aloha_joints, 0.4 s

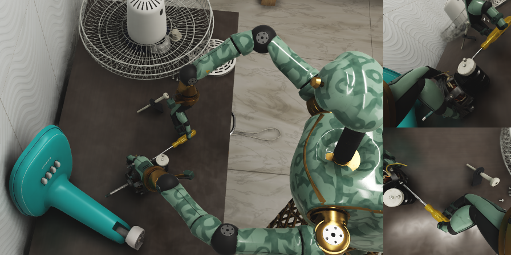R joints 114 41 45 83 128 57 -107, 427 -169 49, -36 65 -67, 53 -45 -72, 10, tips 12 26 105, 16 49 106, 4 49 105. L joints 91 10 73 62 92 29 -172, 531 -36 49, 13 -11 -99, -68 72 -17, 71, tips 4 1 103, 19 -84 106, 4 -81 105. Torso joints 569. Camera 373 715 1615, 2 -50 -86, -100 -9 3
[1.597, 0.182, 1.268, 1.081, 1.603, 0.507, -2.998, 0.88, 0.004, 0.001, 0.103, 0.019, -0.084, 0.106, 0.004, -0.081, 0.105, 1.988, 0.714, 0.781, 1.441, 2.227, 0.994, -1.870, 0.13, 0.012, 0.026, 0.105, 0.016, 0.049, 0.106, 0.004, 0.049, 0.105, 0.569]

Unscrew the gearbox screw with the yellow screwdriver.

[1.587, 0.181, 1.270, 1.080, 1.603, 0.498, -3.006, 0.69, 0.015, -0.047, 0.094, 0.017, -0.054, 0.107, 0.003, -0.064, 0.104, 2.315, 0.474, 0.481, 1.960, 1.482, 0.724, -0.967, 0.01, 0.015, 0.043, 0.098, 0.016, 0.035, 0.100, 0.004, 0.046, 0.104, 0.567]
